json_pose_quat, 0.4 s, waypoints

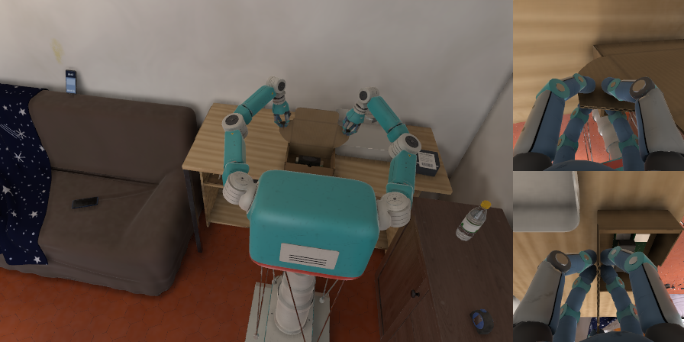R 590 -143 187, 0 24 -97, -70 69 17, 8, tips 0 -11 123, 11 0 124, 0 10 124, -11 0 124. L 595 163 187, 0 -24 -97, 70 -70 17, 13, tips 0 14 123, 13 0 123, 0 -13 123, -13 0 123. Base. Camera -766 91 1155, 72 10 -69, 17 -99 2
{"right": {"position": [0.590, -0.143, 0.187], "rotation": [0.047, -0.376, 0.919, 0.114], "gripper": 0.008, "thumb": [0.000, -0.011, 0.123], "index": [0.011, 0.000, 0.124], "middle": [0.000, 0.010, 0.124], "ring": [-0.011, 0.000, 0.124]}, "left": {"position": [0.595, 0.163, 0.187], "rotation": [0.111, 0.920, 0.374, -0.044], "gripper": 0.013, "thumb": [0.000, 0.014, 0.123], "index": [0.013, 0.000, 0.123], "middle": [0.000, -0.013, 0.123], "ring": [-0.013, 0.000, 0.123]}, "base": [0.000, 0.000, 0.000]}

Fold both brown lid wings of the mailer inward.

{"right": {"position": [0.586, -0.142, 0.187], "rotation": [0.051, -0.332, 0.935, 0.112], "gripper": 0.000, "thumb": [0.000, -0.005, 0.121], "index": [0.002, 0.000, 0.119], "middle": [0.000, 0.000, 0.119], "ring": [0.000, 0.000, 0.119]}, "left": {"position": [0.591, 0.161, 0.188], "rotation": [0.114, 0.902, 0.414, -0.041], "gripper": 0.000, "thumb": [0.000, 0.008, 0.123], "index": [0.008, 0.000, 0.123], "middle": [0.000, -0.006, 0.124], "ring": [-0.007, 0.000, 0.123]}, "base": [0.000, 0.000, -0.001]}
